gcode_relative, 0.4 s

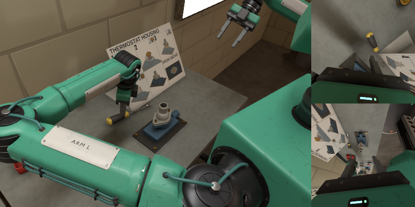R 480 -260 350, -2 62 -78, -94 -29 -20, 56. L 558 153 134, 12 2 -99, 80 -60 8, 42. Base. Camera -11 444 738, 58 -46 -67, -57 -82 6

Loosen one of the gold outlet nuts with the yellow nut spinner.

T1 G91 G1 X0.0 Y-33.4 Z11.5 A3.8 B11.4 C-13.9 S55.9
T2 G91 G1 X42.5 Y-44.5 Z-24.7 A-4.2 B-1.5 C30.1 S41.7
